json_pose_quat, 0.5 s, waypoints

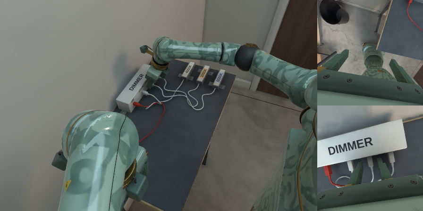R 650 -354 47, 36 0 -93, -1 -100 0, 38. L 416 161 293, 0 0 -100, 0 -100 0, 110. Base. Camera 272 256 743, 32 -55 -77, -90 -43 -7
{"right": {"position": [0.650, -0.354, 0.047], "rotation": [0.001, -0.983, 0.005, -0.181], "gripper": 0.038}, "left": {"position": [0.416, 0.161, 0.293], "rotation": [0.002, 1.000, 0.002, 0.002], "gripper": 0.110}, "base": [0.000, 0.000, 0.000]}

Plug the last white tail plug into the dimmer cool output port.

{"right": {"position": [0.602, -0.366, 0.132], "rotation": [0.001, -0.983, 0.006, -0.181]}, "left": {"rotation": [0.002, 1.000, 0.002, 0.003]}}
